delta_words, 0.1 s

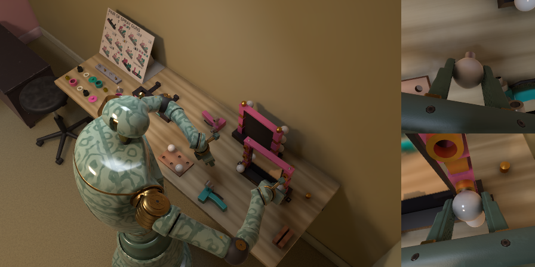R 298 1508 787, 51 67 53, 72 0 -69, 38. L -8 1528 952, 25 96 12, 40 0 -92, 38. Base. Camera 1641, -3 81 59, 100 3 0

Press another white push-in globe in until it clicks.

R left 1 tipaway 0 close 38 L right 25 up 6 near 8 tipaway 4 ccw 4 tipright 8 close 10
